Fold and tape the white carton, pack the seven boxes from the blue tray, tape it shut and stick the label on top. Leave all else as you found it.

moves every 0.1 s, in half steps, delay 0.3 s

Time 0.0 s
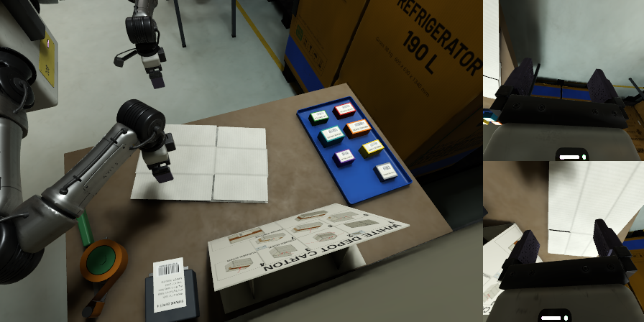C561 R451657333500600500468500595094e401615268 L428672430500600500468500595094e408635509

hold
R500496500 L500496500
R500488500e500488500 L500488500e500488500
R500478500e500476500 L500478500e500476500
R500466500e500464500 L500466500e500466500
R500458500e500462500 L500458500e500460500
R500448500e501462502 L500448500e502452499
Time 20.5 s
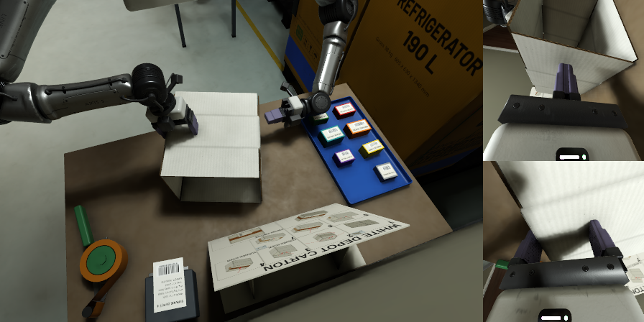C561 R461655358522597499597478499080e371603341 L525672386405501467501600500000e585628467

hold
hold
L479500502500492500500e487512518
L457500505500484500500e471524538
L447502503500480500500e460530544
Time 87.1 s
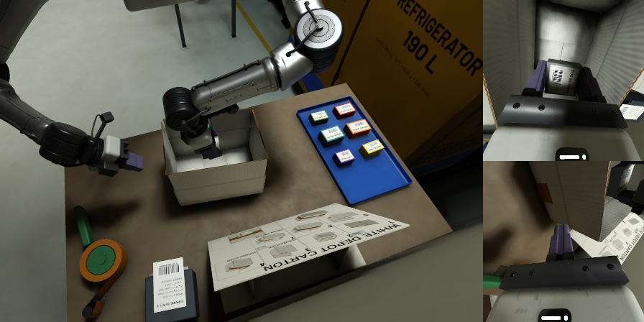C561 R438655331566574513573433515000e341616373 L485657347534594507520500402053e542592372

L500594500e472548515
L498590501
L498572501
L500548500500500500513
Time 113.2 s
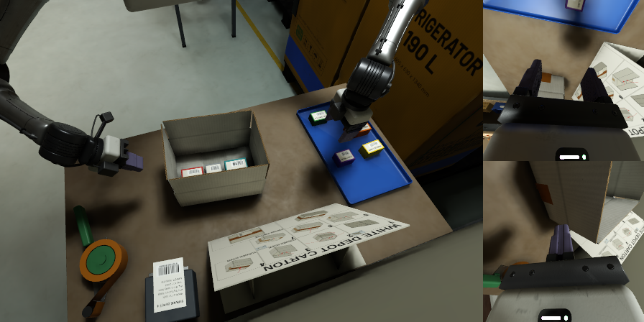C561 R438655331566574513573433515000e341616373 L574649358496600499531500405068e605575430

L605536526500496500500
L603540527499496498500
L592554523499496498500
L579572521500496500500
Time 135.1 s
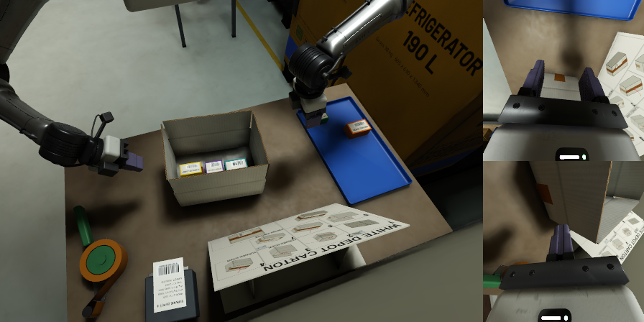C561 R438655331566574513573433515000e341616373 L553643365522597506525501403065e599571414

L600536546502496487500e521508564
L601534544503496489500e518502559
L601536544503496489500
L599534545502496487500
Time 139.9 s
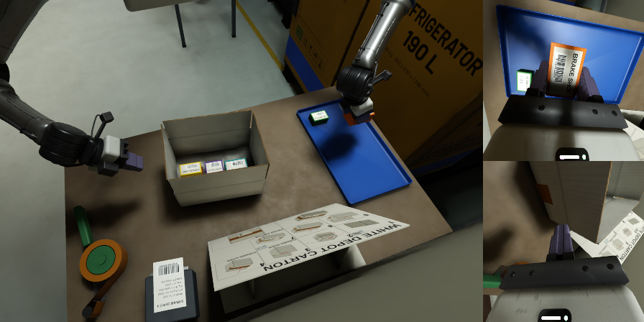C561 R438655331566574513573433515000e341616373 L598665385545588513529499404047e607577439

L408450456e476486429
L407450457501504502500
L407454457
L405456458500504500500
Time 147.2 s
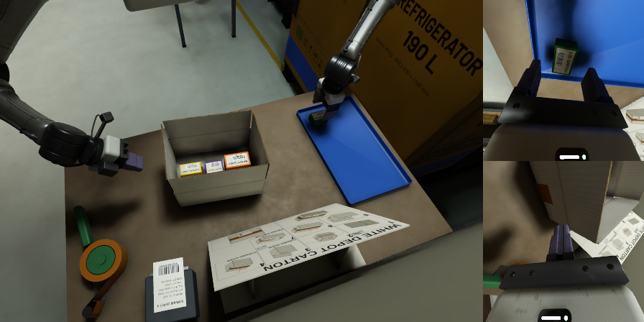C561 R438655331566574513573433515000e341616373 L578683404500600500529500404070e608581455

L500562500
L497562499
L498542501
L500520500
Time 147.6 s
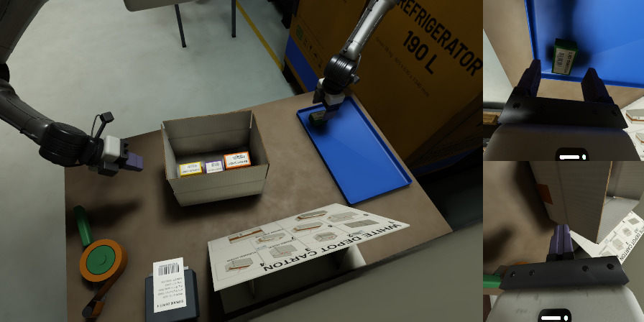C561 R438655331566574513573433515000e341616373 L578685404500600500529500404070e608581453

L502506499
hold
L500500500500500500460
L501500502500500500460
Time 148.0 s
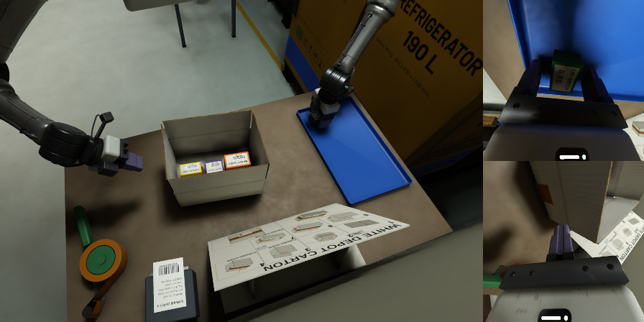C561 R438655331566574513573433515000e341616373 L577695404500600500529500404070e607586448

L500500500500500500460
hold
hold
L500500500500500500465
hold
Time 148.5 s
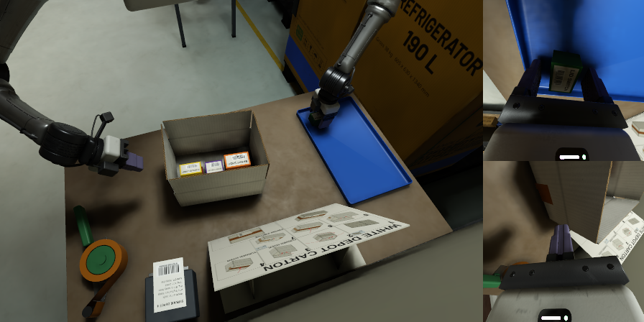C561 R438655331566574513573433515000e341616373 L578695404500600500529500404070e607587448

hold
hold
hold
hold
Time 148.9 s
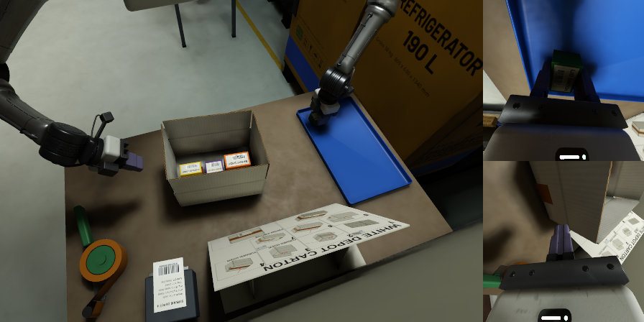C561 R438655331566574513573433515000e341616373 L577695404500600500529500404040e607587448

hold
hold
hold
L501500502
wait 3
L496456497
L492410493
L485390485
L473396476500502500500
L458406464e504470495
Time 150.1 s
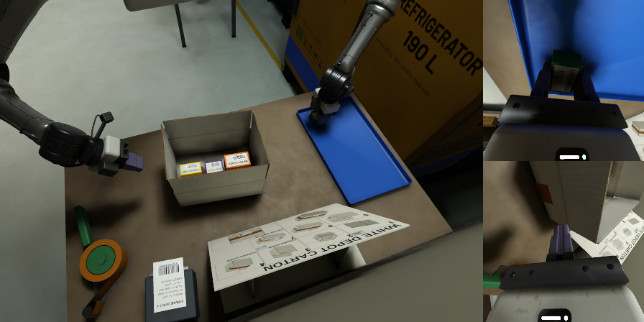C561 R437655331566574513573433515000e341616373 L577692404500600500529500404039e607585449

L447414456501502502500e502472470
L439424446501504502500
L433430443
L429436440500504500500
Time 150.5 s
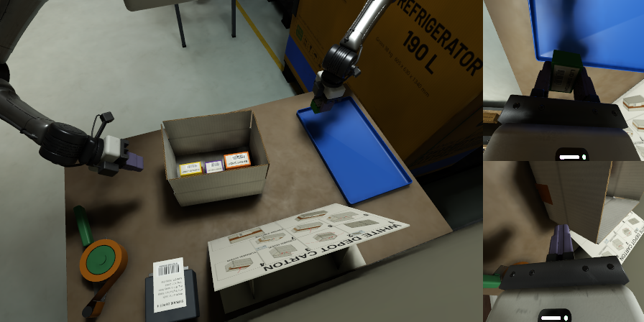C561 R438655331566574513573433515000e341616373 L572670399501600500528500404039e609577455

L428440441
L426444442500502500500
L421448442500502500500
L417454442500504500500e464480399
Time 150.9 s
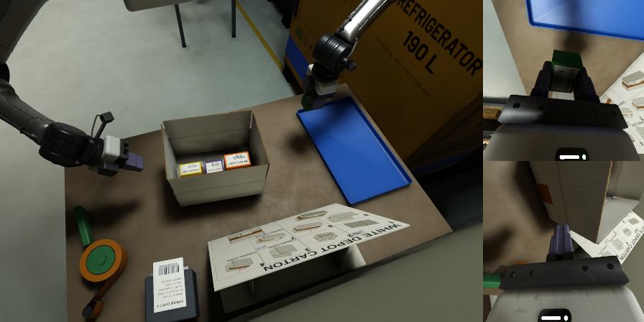C561 R438655331566574513573433515000e341616373 L559655388500600500526500403039e608573442

L412462443
L409470444500504500500
L405478446
L402488448501502502500
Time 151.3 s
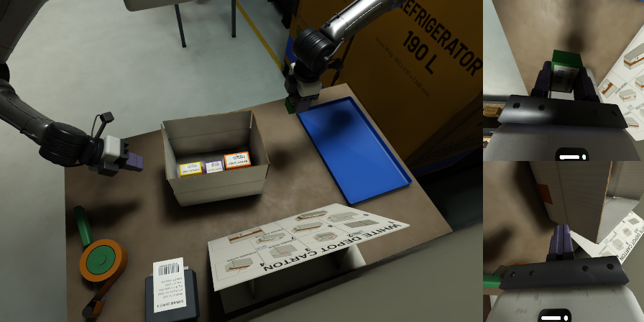C561 R438655331566574513573433515000e341616373 L542644375501600500524500403039e603570423

L401496451499502503500
L400500454498504501500e422506415
L400504454e415506418
L398506455500504500500e412508425
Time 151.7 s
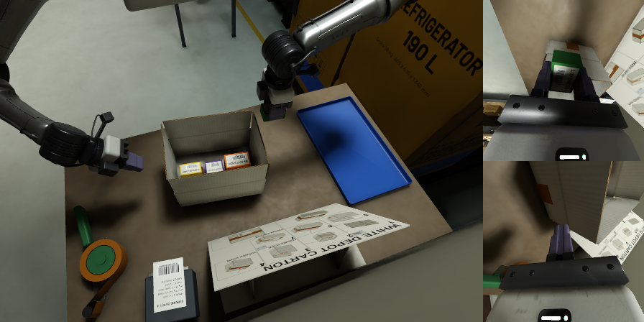C561 R438655331566574513573433515000e341616373 L525639365501600500522500403039e591570402

L398506455
L399506456
L406506460
L440504473498502501500
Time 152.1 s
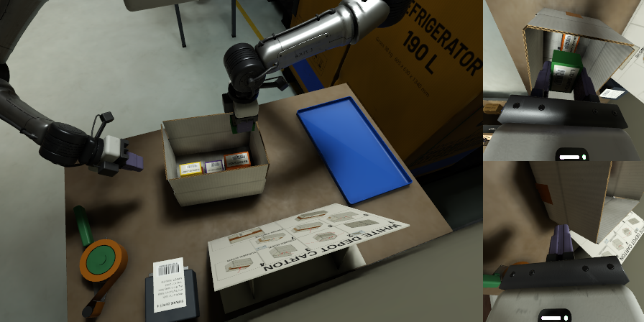C561 R438655331566574513573433515000e341616373 L502640354500600500520500402039e574572384

L478500489
hold
hold
hold
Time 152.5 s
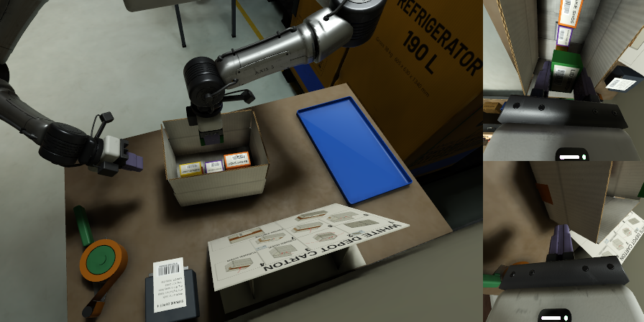C561 R437655331566574513573433515000e341616373 L483641346500600500519500402039e557575374

hold
L501546502
L501594502
L499620503e481564503
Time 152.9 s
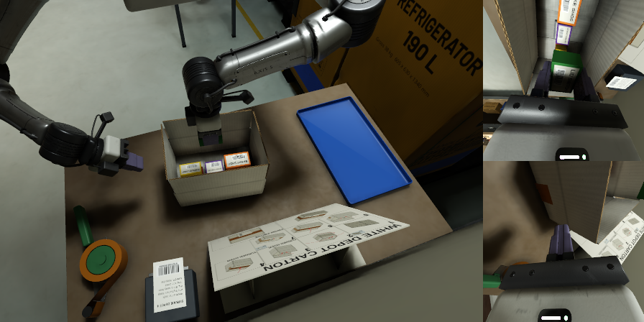C561 R438655331566574513573433515000e341616373 L483641345500600500519500402039e557575374

L500614500
L502614499
L501610502
L499582503
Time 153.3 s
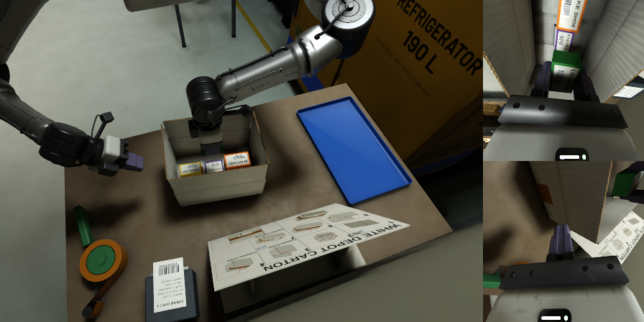C561 R437655331566574513573433515000e341616373 L483656346500600500519500402039e555584375

L500550500500500500513
L501522497
hold
L500506500
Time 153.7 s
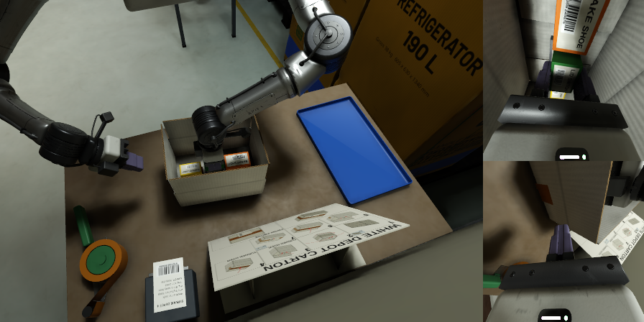C561 R437655331566574513573433515000e341616373 L483678346500600500519500402039e551597377

hold
hold
hold
hold
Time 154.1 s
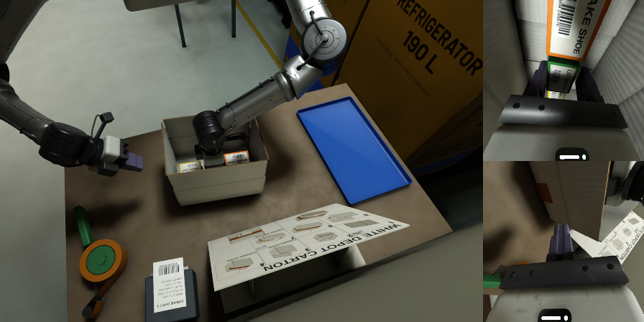C561 R438655331566574513573433515000e341616373 L483681345500600500518500402052e550599377

R503500501 L501458502
R505500502 L501412502e521444489
R507498501 L501386497e524424485
R507498501 L502390499500498500500
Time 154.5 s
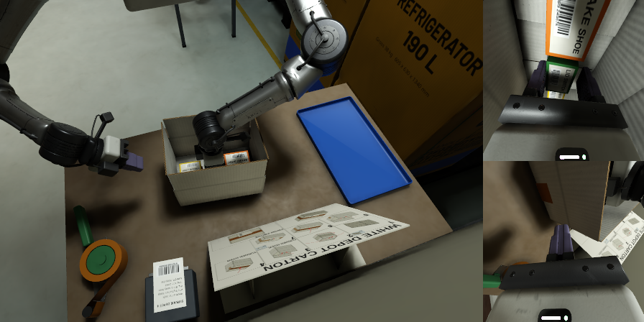C561 R438655331566574513573433515000e341616373 L483680345500600501518501402052e550599377

R505500502 L498400501500494500500
R506500503 L499414503502486499500
R507500501 L500436500504476498500
R507498501 L500452500505468497500
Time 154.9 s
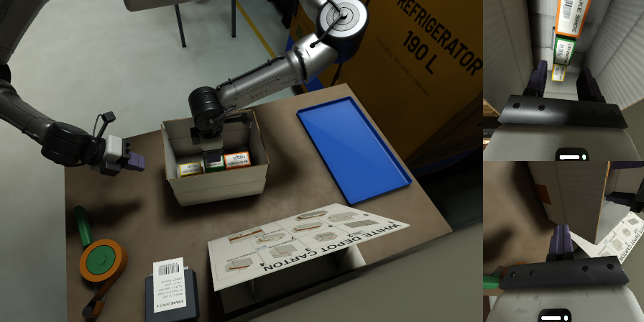C561 R439655331566574513573433515000e342616373 L483658345500600500519500402052e554586375

R505498502 L504462503505464497500
R505500502 L507464505504462498500
R507500501 L515468510504462498500
R508500502 L518472513504462495500e516478505
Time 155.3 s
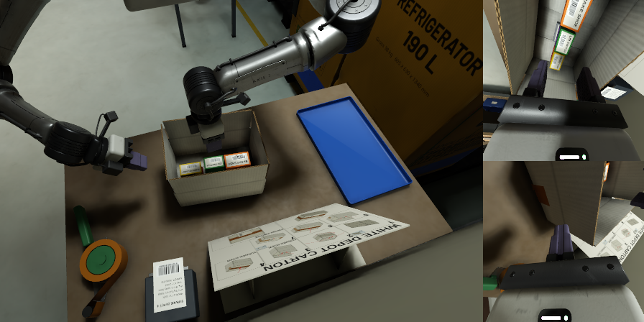C561 R440655332566574513573433515000e343617372 L484646346501600502534501406052e556579374

R506498503 L523480517504462495500
R505498502 L527486520505464497540
R504498500 L530494522504464498540
R507500501 L532498521504462498540
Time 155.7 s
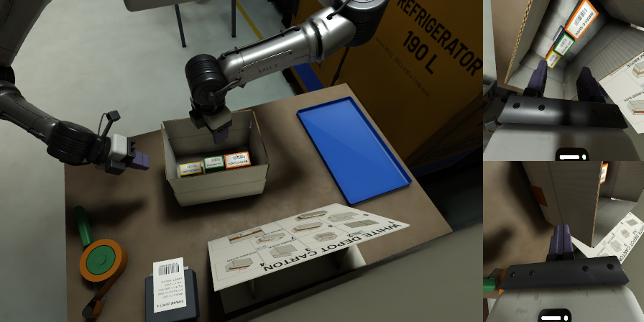C561 R442655332566574513573433515000e344618372 L487639348502600505562503421052e559575375

R507500501 L532502521505462497540
R507500501 L532502521505462497540
R507500501 L530502522504464498536
R506500503 L530502522504462498500
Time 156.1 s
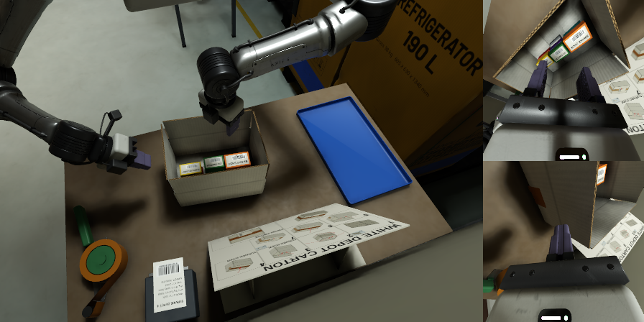C561 R443655332566574513573433515000e344619372 L493637353502600509581504441053e565574378

R506500503 L530504522505462497500
R505498502 L530504522505462497500
R507498501 L531502520504464495500
R507500501 L531504520503464496500e528496523
